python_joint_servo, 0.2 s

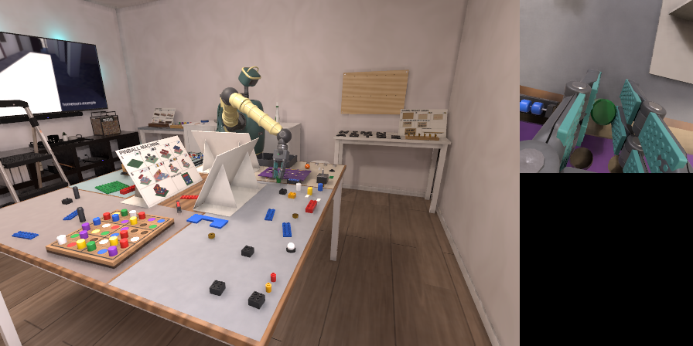R joints 129 41 16 76 -74 -58 96, 858 -654 45, 11 -42 -90, -97 -23 -1, 24. Torso joints 442. Base. Camera 1697 -1817 520, -61 73 -30, 77 63 -3
arm.servo_j([2.249, 0.707, 0.272, 1.326, -1.296, -1.010, 1.667])
arm.gripper.move(0.024)
torso.move(0.442)
base.move(0.000, 0.000, 0.000)

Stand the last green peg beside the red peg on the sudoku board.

arm.servo_j([2.273, 0.717, 0.289, 1.327, -1.302, -1.045, 1.654])
arm.gripper.move(0.016)
